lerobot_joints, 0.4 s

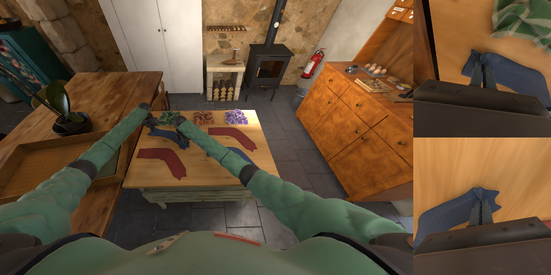R joints 36 0 -52 74 28 -97 104, 755 160 800, 1 0 -100, -81 -59 0, 3. L joints 39 34 -40 68 48 -87 17, 878 410 801, 0 0 -100, 1 -100 0, 6. Torso joints 855. Base. Head 0 50. Camera 143 5 1608, 64 0 -77, 0 -100 0
{"right_j1.pos": 36.5, "right_j2.pos": 0.1, "right_j3.pos": -52.2, "right_j4.pos": 74.2, "right_j5.pos": 27.6, "right_j6.pos": -97.0, "right_j7.pos": 104.1, "right_grip.pos": 3, "left_j1.pos": 39.4, "left_j2.pos": 34.1, "left_j3.pos": -40.2, "left_j4.pos": 68.4, "left_j5.pos": 47.7, "left_j6.pos": -87.1, "left_j7.pos": 17.4, "left_grip.pos": 5, "t1.pos": 854.5, "forward.pos": 0.0, "left.pos": 0.0, "turn_left.pos": 0.0, "pan.pos": -0.1, "tilt.pos": 49.9}

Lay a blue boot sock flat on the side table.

{"right_j1.pos": 37.5, "right_j2.pos": 0.9, "right_j3.pos": -50.4, "right_j4.pos": 78.9, "right_j5.pos": 28.5, "right_j6.pos": -102.0, "right_j7.pos": 104.5, "right_grip.pos": 0, "left_j1.pos": 39.5, "left_j2.pos": 34.8, "left_j3.pos": -39.5, "left_j4.pos": 75.9, "left_j5.pos": 47.9, "left_j6.pos": -92.0, "left_j7.pos": 22.0, "left_grip.pos": 1, "t1.pos": 854.8, "forward.pos": -0.1, "left.pos": 0.0, "turn_left.pos": 0.0, "pan.pos": -0.1, "tilt.pos": 49.9}
